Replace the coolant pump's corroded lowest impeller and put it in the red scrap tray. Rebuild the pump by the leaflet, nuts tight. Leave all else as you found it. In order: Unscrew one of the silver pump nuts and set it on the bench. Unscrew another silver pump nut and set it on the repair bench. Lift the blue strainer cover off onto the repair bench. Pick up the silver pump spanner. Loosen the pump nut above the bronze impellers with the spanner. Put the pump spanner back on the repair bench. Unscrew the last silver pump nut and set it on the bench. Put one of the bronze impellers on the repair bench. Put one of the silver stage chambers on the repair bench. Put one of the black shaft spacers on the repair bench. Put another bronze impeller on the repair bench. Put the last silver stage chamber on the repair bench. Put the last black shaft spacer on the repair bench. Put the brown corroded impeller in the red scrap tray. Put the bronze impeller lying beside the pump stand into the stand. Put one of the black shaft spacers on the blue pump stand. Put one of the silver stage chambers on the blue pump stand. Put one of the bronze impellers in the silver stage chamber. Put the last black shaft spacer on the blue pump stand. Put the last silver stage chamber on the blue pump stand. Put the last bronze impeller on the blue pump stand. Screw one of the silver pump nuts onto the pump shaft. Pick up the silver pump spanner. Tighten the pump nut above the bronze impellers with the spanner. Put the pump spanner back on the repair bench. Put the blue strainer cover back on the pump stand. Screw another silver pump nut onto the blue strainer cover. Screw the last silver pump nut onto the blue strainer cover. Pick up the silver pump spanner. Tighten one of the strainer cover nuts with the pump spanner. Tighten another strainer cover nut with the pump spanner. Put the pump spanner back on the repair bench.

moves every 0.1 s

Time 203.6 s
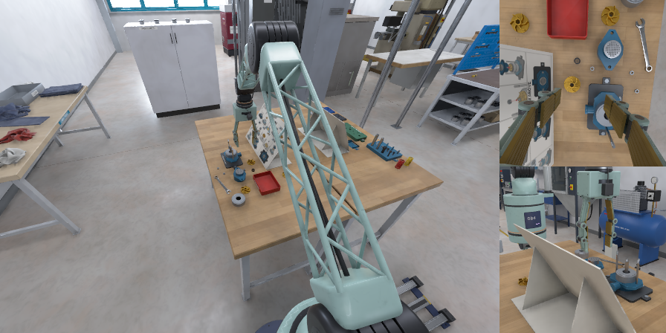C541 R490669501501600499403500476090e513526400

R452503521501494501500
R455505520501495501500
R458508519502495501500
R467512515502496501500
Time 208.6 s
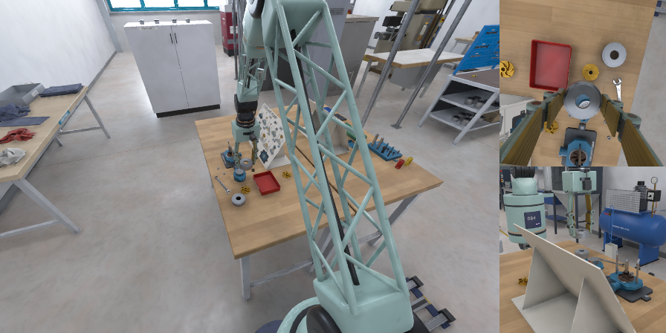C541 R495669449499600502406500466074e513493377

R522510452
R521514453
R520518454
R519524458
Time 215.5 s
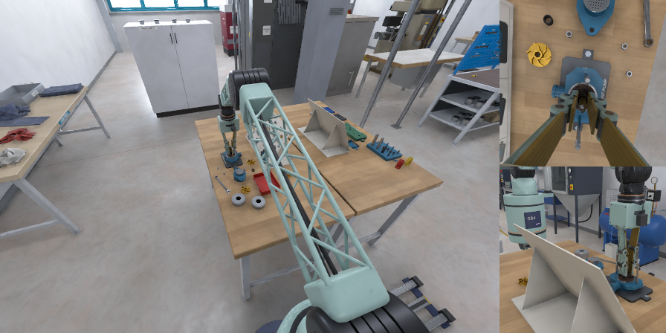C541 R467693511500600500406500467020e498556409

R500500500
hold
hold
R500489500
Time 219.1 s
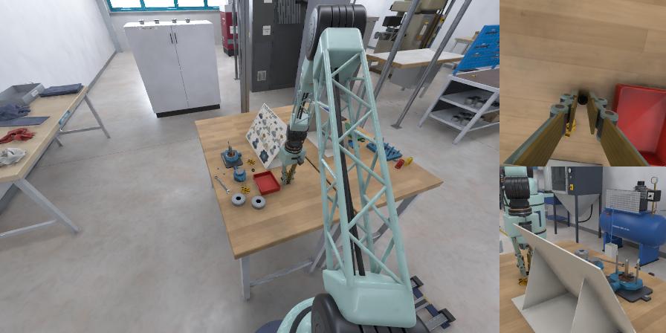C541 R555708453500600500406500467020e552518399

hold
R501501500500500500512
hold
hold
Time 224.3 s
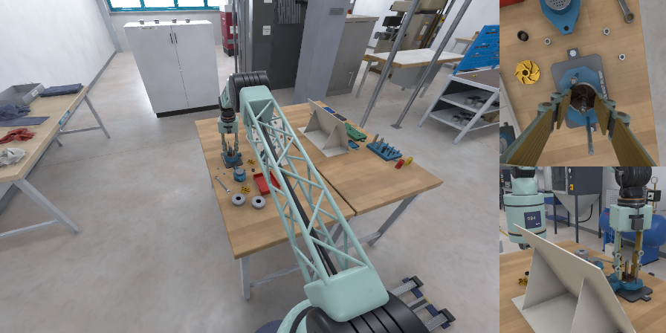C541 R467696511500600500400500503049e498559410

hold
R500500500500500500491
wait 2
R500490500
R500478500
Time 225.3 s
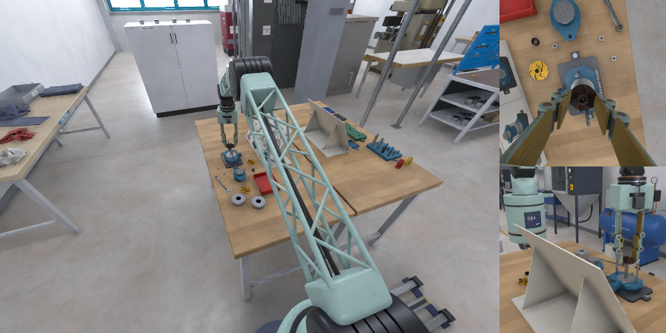C541 R467677511499600501400499503049e499547406

R504478496499501500500
R509487491499503500500
R518491481499507500500
R528492471499511500500
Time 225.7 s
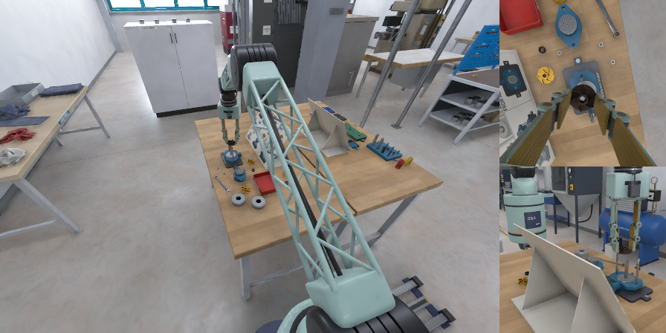C541 R472670506500600500400500508049e502537402

R534494464500513500500
R535495462499513500500
R535497462497513499500
R536498462497514499500
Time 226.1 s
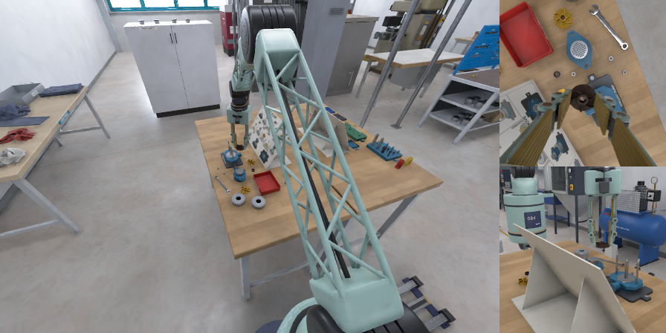C541 R485669493499600503403498525049e511516394

R536499462497514499500
R537499462497514499500
R536502463497514499500
R535505463498513499500
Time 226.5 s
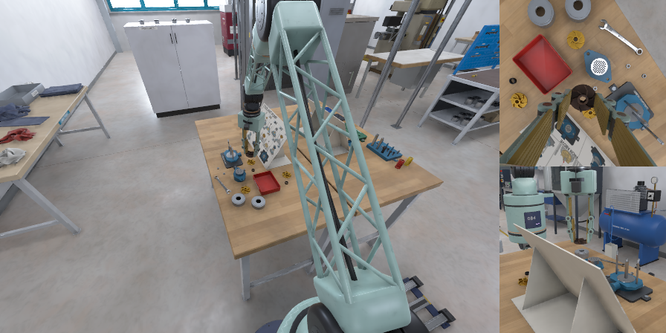C541 R502669474499600502413498548049e519504387

R535509463498513499500
R534514465498513499500
R532523468498512499500
R528530471498510499500
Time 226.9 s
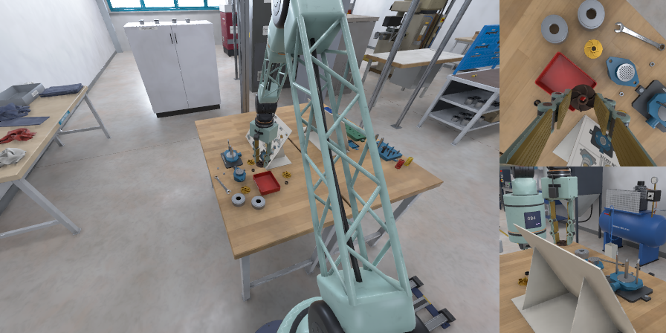C541 R517676458499600502424498564049e527498384

R521537478498508499500
R513540486499505499500
R506534493499503499500
R503521497
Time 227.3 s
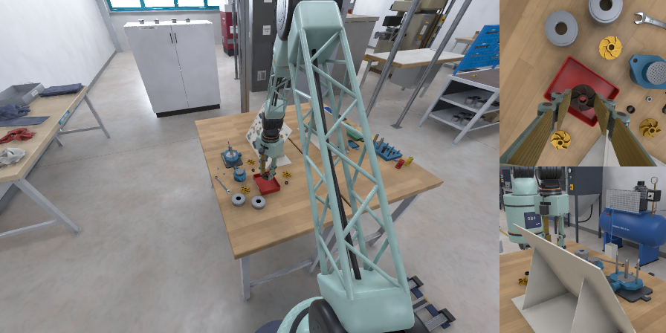C541 R524692451499600500430500571049e530506390

R501509499
R500503500
hold
hold
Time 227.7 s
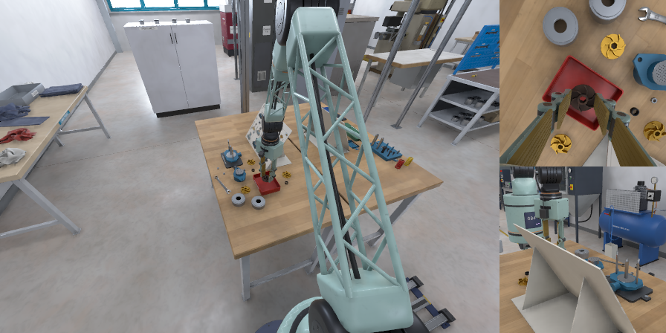C541 R524694451500600500430500571049e530508392

R500507499
R499515499
R499521500
R499521500
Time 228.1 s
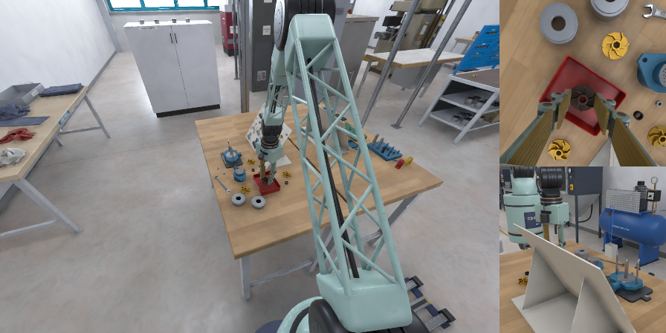C541 R524699450500600500430500571049e530512394

R500517499
R500512499
hold
R500500500
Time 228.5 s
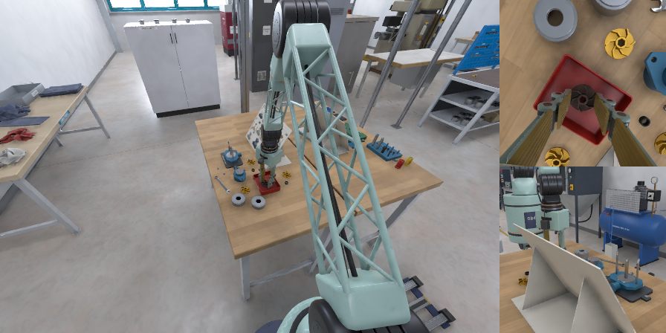C541 R524705450500600500430500571049e529516397

hold
hold
R500500500500500500513
hold
hold
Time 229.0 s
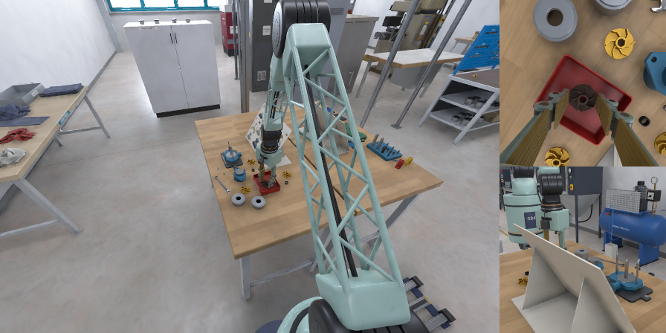C541 R524705450500600500430500571062e529516397

hold
R500499500
R500490500
R500481501
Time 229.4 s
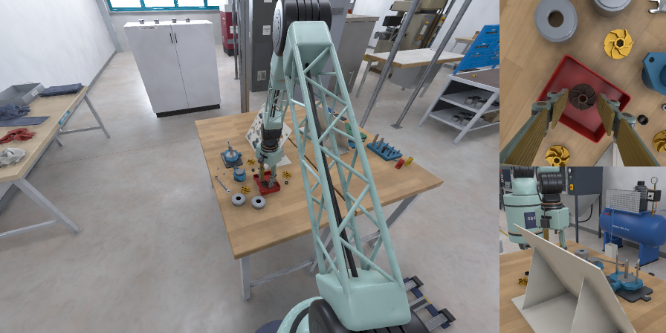C541 R524703450500600500430500571062e529514396

R499479503500499500500
R497484507500498500500
R491488520499494500500
R486489533499490500503
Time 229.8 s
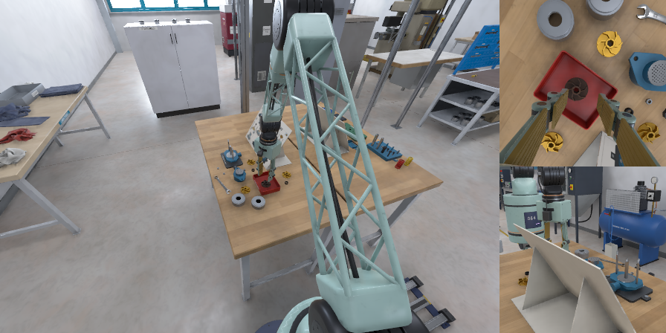C541 R521695457500600500425500566062e529510394

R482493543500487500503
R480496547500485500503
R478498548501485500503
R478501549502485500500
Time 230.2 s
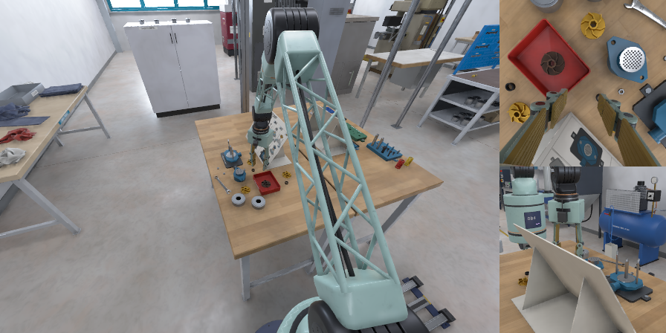C541 R512693477500600498412501548065e524520399

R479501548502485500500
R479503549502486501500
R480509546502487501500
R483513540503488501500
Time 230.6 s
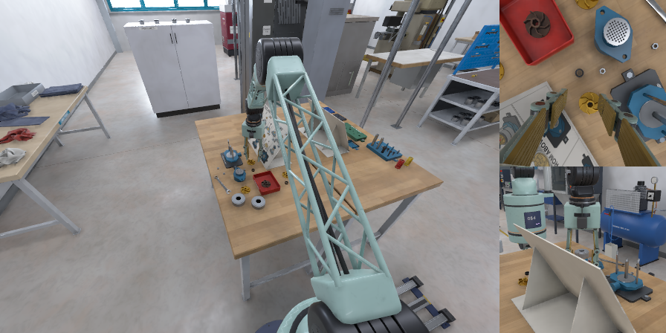C541 R505694495500600498405501531065e519536406

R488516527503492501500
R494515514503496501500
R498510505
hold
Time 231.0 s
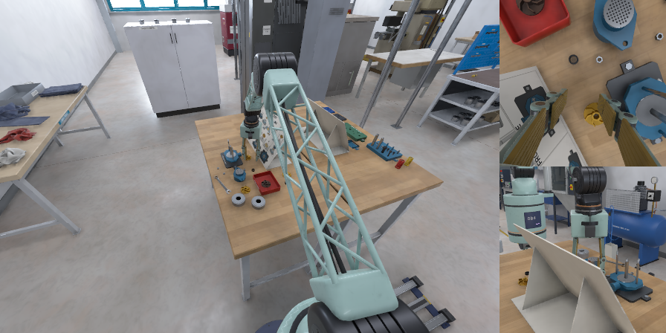C541 R502700502500600499403500523065e517545410

hold
R500500500
R500499500
R500490500
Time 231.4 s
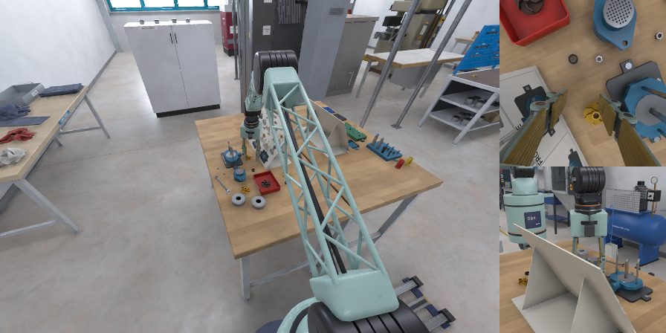C541 R502699502500600500403500523065e518544409

R500479501
R499465502500502500500
R499456503500506500500
R498453504499511500500
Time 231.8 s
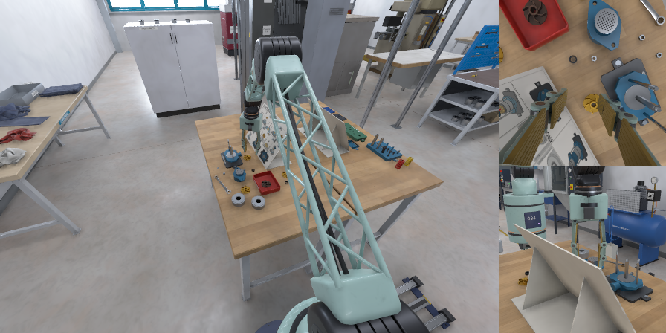C541 R501683503499600501404499529065e518535406

R496456507499516500500
R494466510499522500500
R493476512499527500500
R492489515499533500500
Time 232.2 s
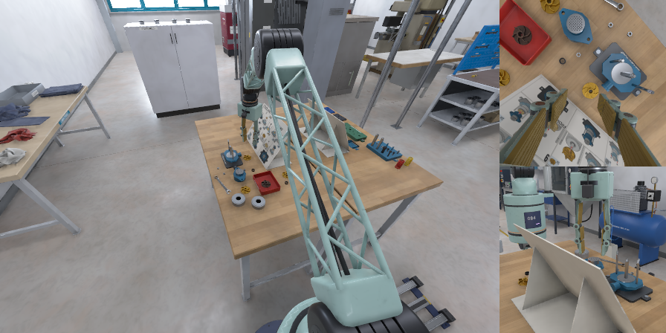C541 R499669508500600501421499562065e518530404

R491499516499537500500
R491505515499536500500
R492509514500532500500
R495515510501522500500
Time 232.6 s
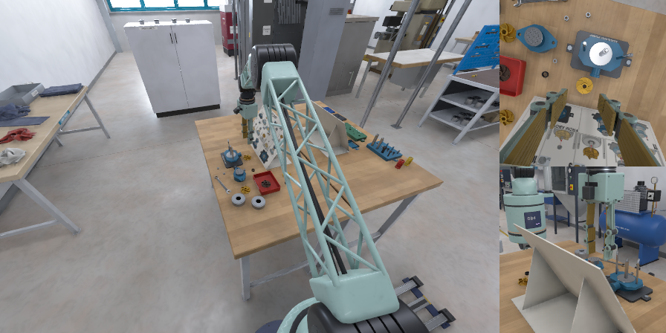C541 R495671514500600500462500592065e516540407

R497521506501512500500
R499533503501506500500
R499543502
R500548500
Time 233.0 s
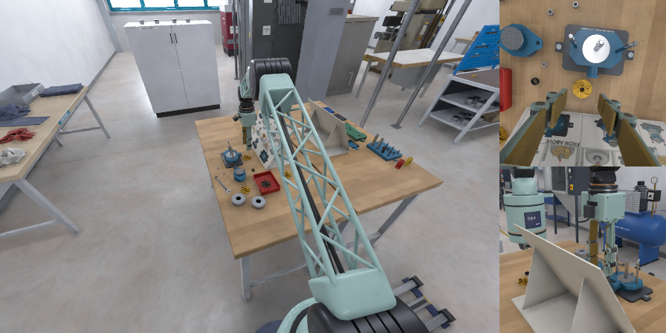C541 R495684515500600499470501595065e514549411

R500545500
R501534500
R500522500
R500510499
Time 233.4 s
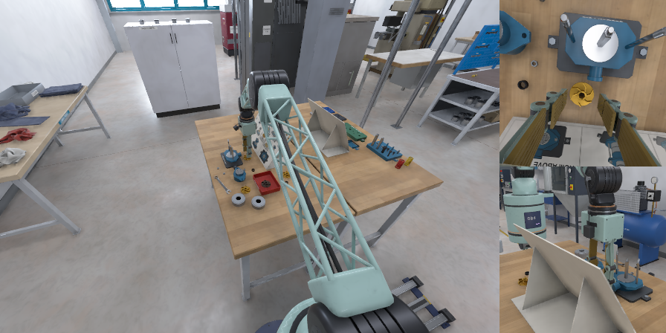C541 R495700515500600500469500595065e514559414

hold
R500500500
hold
R500501500
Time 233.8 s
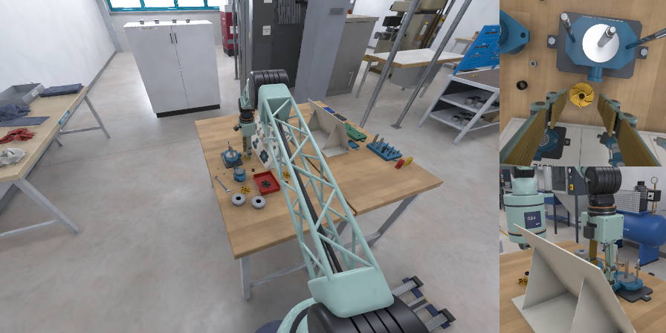C541 R495700515500600500469500595065e514558413

R501508499500499500500
R501514499
R500516499
R500512500
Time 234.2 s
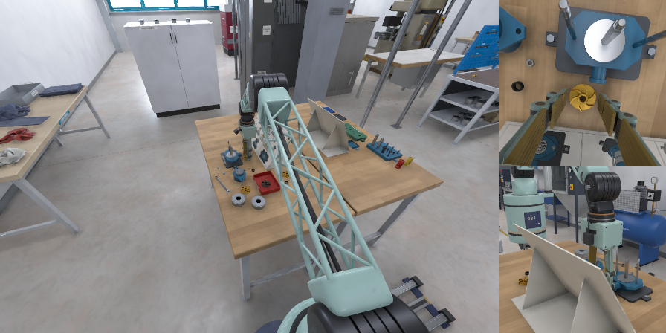C541 R495706515500600500468500595065e514561414

R500505500
R500501500
hold
R500500500
hold
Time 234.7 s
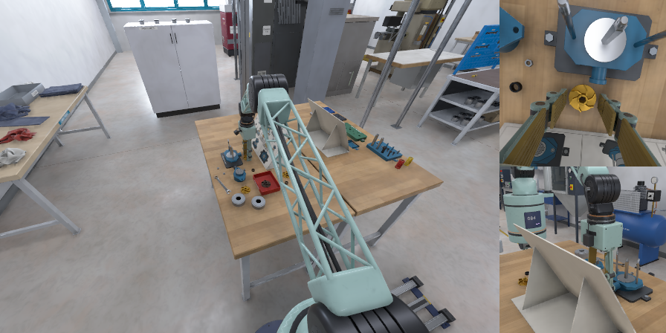C541 R495707515500600500468500595065e514562414

R500500500500500500478
hold
hold
hold
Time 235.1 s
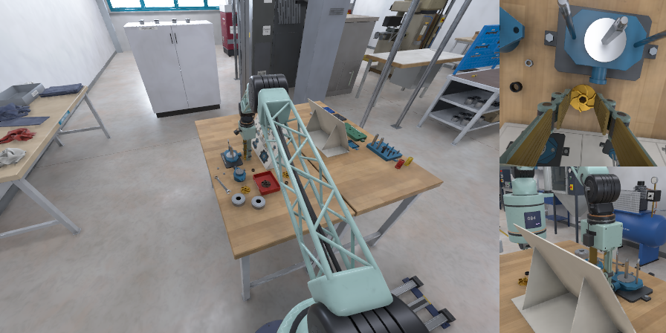C541 R495706515500600500468500595049e514562415

hold
hold
R500501500500500500491
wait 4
R500490500
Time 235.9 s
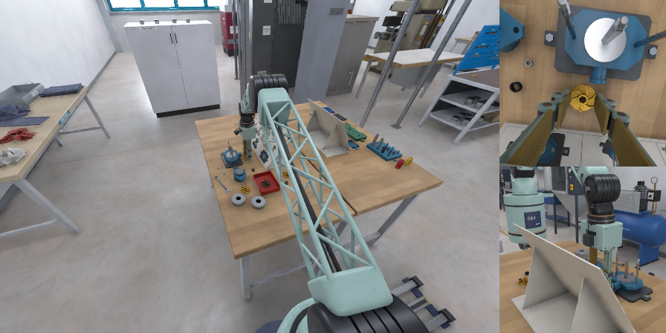C541 R495706515500600500468500595049e514562415

R500477500
R500460500
R500451500
R500447500
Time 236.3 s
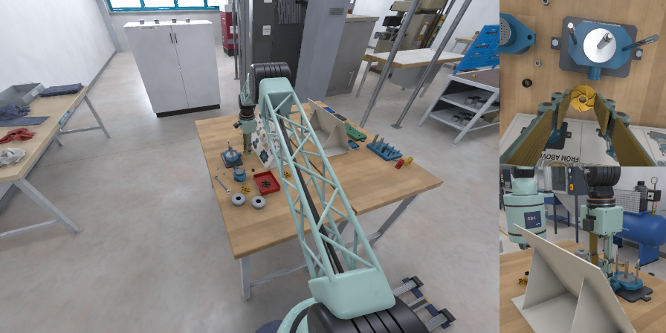C541 R495692515500600502468499595049e514551411

R500449500499499500500
R497459500499496500500
R494470499498492500500
R485479498499482500500
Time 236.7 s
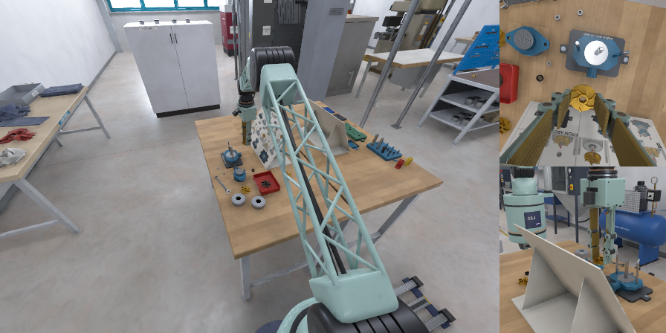C541 R494673515500600501462499593049e514541408

R477485497499472500500
R471491496500464499500
R467496496500460499500
R466498495500459500500
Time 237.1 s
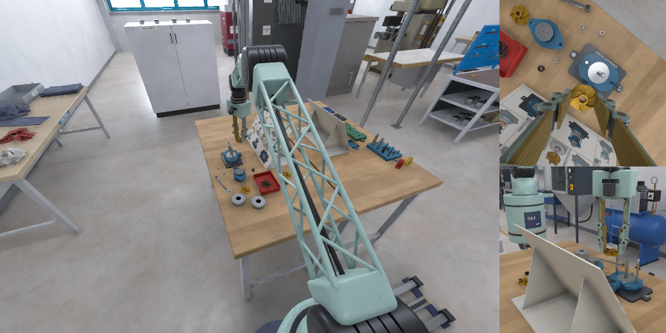C541 R482669513500600500421500561049e508540406

R467499495500460501500
R472505496500465501500
R477510497500471501500
R485515499500481501500
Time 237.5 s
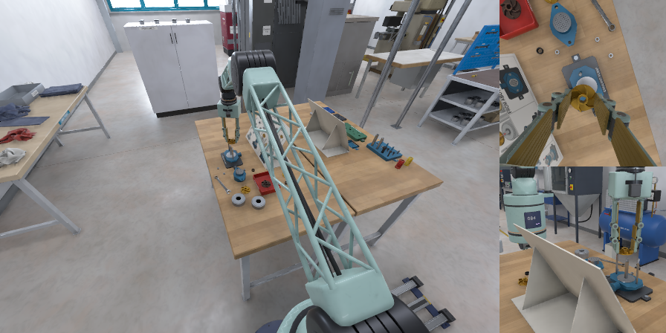C541 R469671511500600500401500511049e500544405

R493515499500491501500
R498511500500497501500
hold
hold
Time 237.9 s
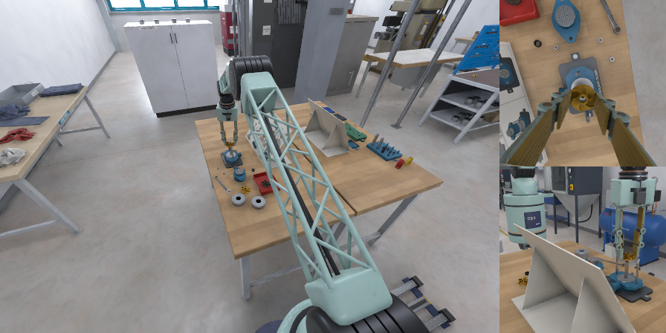C541 R467675511499600500400499503049e499547406

hold
hold
R500501500500499499500
R500504500500498500500
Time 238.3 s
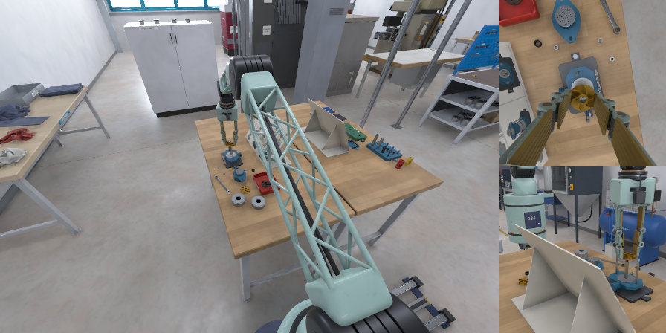C541 R467675511500600500400500502049e499547406

R500508499500498500500
R500510499
R500511500
R500513501
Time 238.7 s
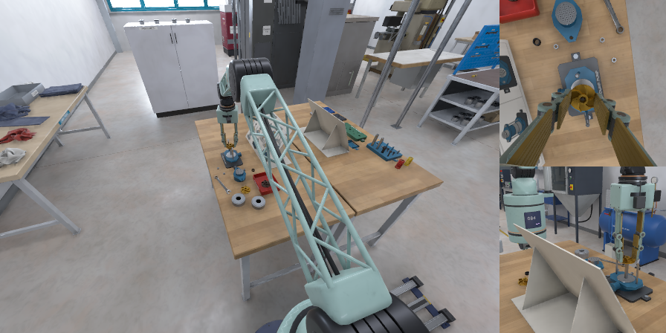C541 R467679511500600500400500501049e499549407

R500519500
R500525500
R500527500
R500525500
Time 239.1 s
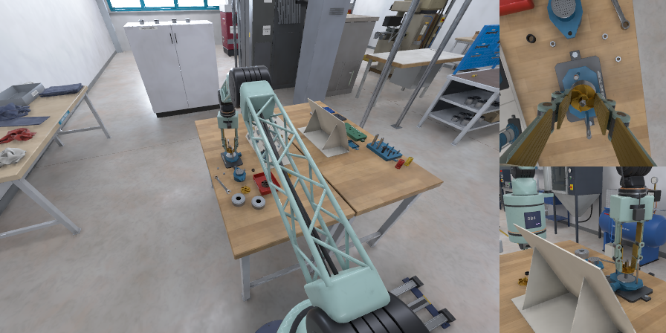C541 R467689511500600499400500501049e498555409

R500520500
R500513500
R500505499
hold
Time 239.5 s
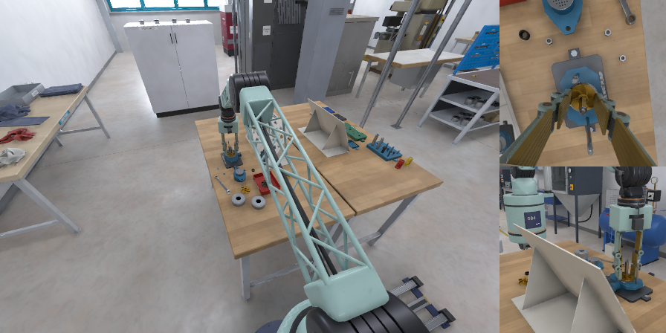C541 R467696511500600500400500501049e498559410

R500500500
hold
R500500500500500500513
hold
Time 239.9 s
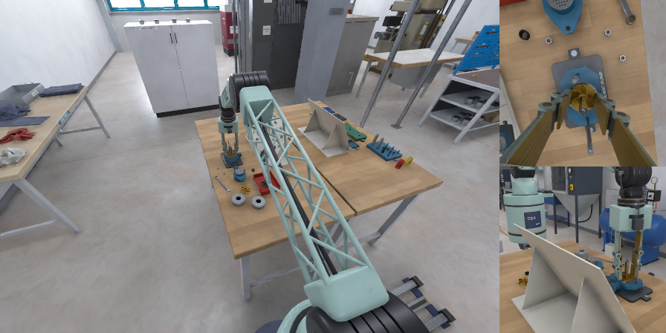C541 R467696511500600500400500501049e498559410

hold
hold
hold
hold
R500499500
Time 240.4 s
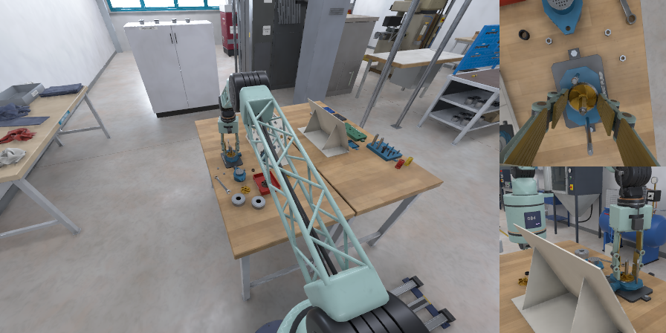C541 R467696511500600500400500501062e498558410

R500490500
R500478500
R500463500
R500456500
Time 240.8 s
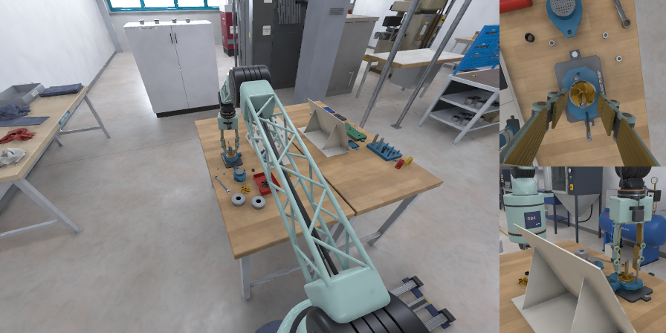C541 R467687511499600501400499501062e499552408

R500461500
R501470499
R507482496
R515488490499499500500
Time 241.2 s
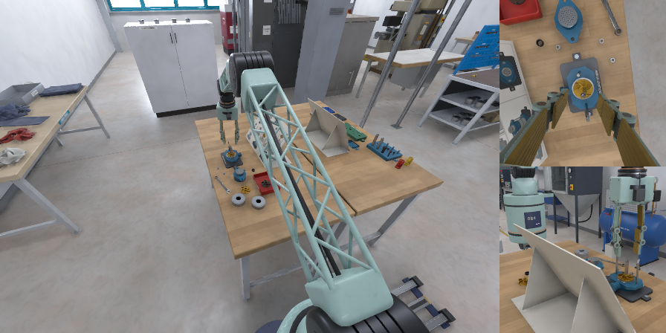C541 R468673511500600501400500501062e500543405

R526492483499497500500
R536493476499495500470
R542494472499495500500
R544496471499495500500
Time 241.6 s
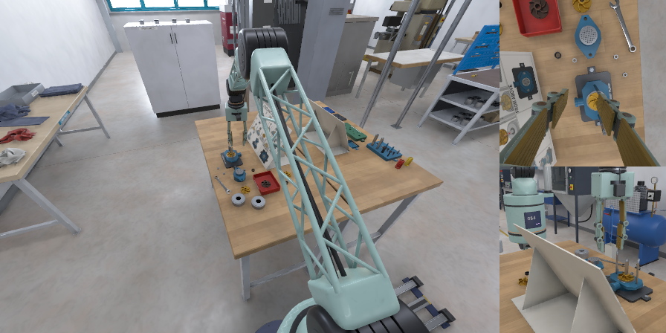C541 R483670501499600501400499494060e508527400

R544498472499495499500
R544498471498495499500
R543499471498496499500
R544500471498496499500
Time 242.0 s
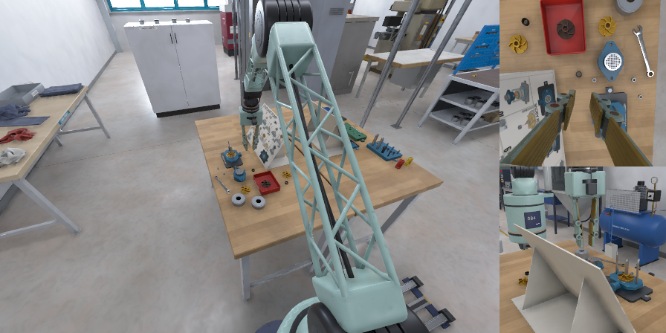C541 R502670488499600502401499487032e519513394

R544500472498495499500
R544501472498495499500
R543504472498495499500
R543506472498495499500
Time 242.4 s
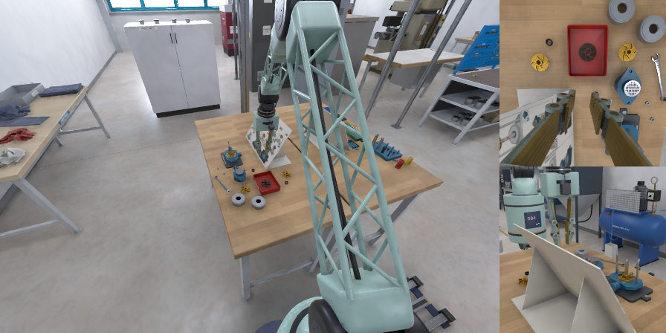C541 R521670475498600502402499480032e531504389

R543510472498495499500
R542512473499495499500
R541517473499496498500
R539522474498496498500
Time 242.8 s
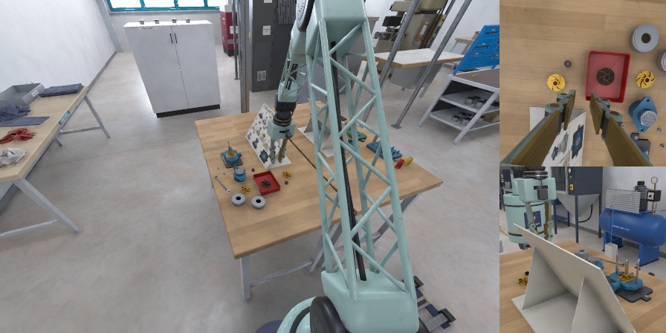C541 R540676463499600501404499472032e542500387

R534530477498496499500
R530536480499497499500
R523541485499498499500
R515541490500498499500
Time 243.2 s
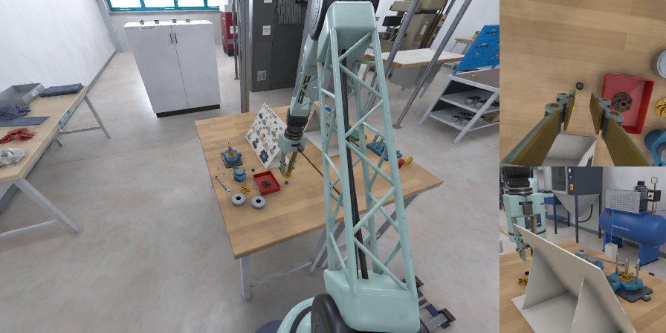C541 R553691454498600500405499467032e551507392

R508533495
R503522498
R500510500
R499503500500500499500
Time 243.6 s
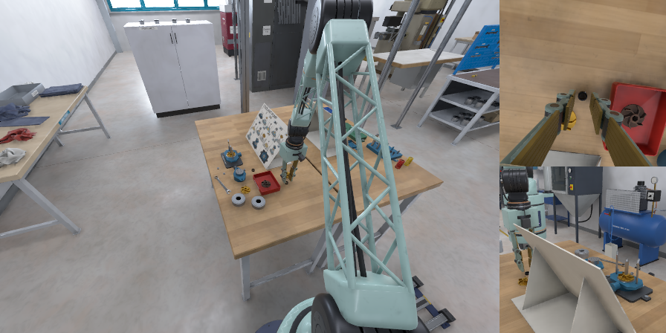C541 R555702453499600500406499467032e552514396

hold
hold
R500508500
R500514501
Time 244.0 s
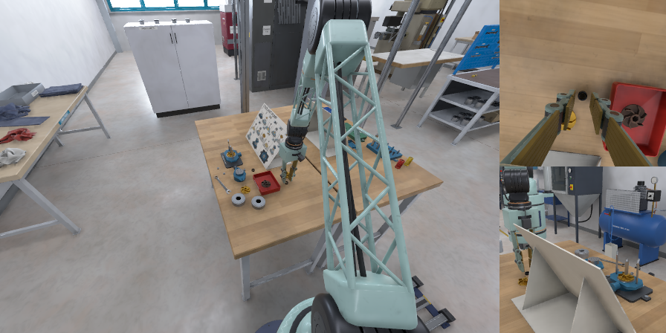C541 R555703453500600500406500467032e552514397

R500515501
R500510500
R500506499
hold
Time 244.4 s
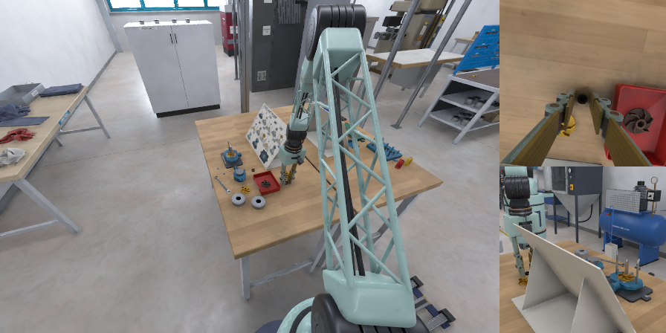C541 R555708453500600500406500467032e552518399

R500500500
hold
R500500501500500500482
hold
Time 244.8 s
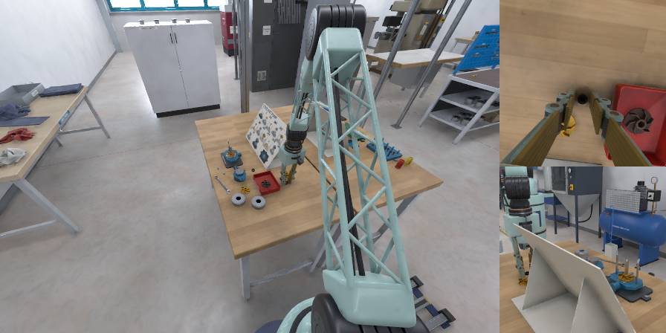C541 R555707453500600500406500467030e552518399

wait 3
R500500500500500500493
hold
hold
R500490500
